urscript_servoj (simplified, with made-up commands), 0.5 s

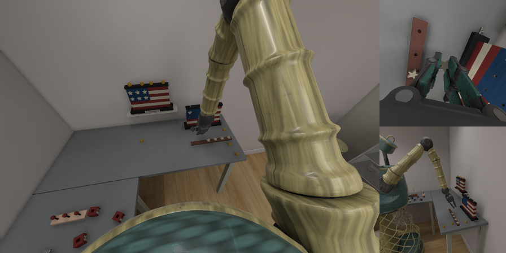R joints 133 -1 1 119 3 11 -91, 725 -212 83, 43 -1 -90, 90 -2 43, 16. Torso joints 673. Base. Head -12 44. Camera 131 -17 726, 71 -15 -69, -20 -98 0
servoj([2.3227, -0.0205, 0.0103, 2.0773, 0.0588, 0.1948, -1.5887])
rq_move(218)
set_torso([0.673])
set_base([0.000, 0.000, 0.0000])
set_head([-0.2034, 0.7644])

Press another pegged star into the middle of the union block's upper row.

servoj([2.2900, -0.0209, 0.0200, 2.1460, 0.0552, 0.6785, -1.5817])
rq_move(254)
set_torso([0.675])
set_base([0.000, 0.000, -0.0001])
